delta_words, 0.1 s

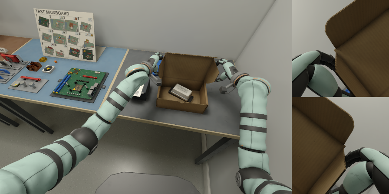R 326 433 471, -17 80 58, 3 -58 81, 61, tips 13 3 105, 18 76 105, 4 76 105. L 62 433 519, 36 79 49, -25 59 -77, 61, tips 14 -2 105, 17 -75 105, 4 -75 105. Base. Camera 607, -1 80 60, 100 1 0

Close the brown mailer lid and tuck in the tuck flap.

R left 12 away 1 tipnear 5 ccw 3 tipleft 7 close 1t504501500i500500500m500500500 L right 11 near 3 tipnear 8 cw 3 tipright 5 close 2t504498500i500500500m500501500 B500500500
